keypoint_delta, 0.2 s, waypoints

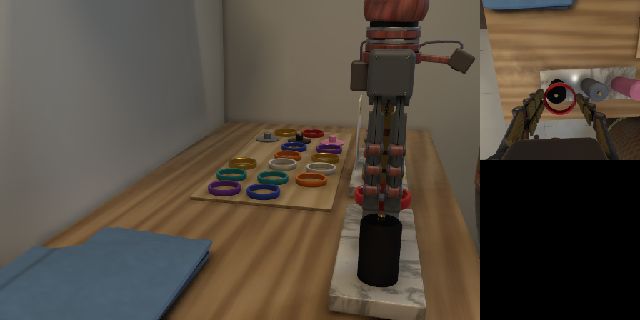R 185 215 621, 0 100 0, 27 0 96, 71. Base. Camera 372, 0 27 96, 100 1 0

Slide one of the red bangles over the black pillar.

R501504491502499507497500488 B500500500
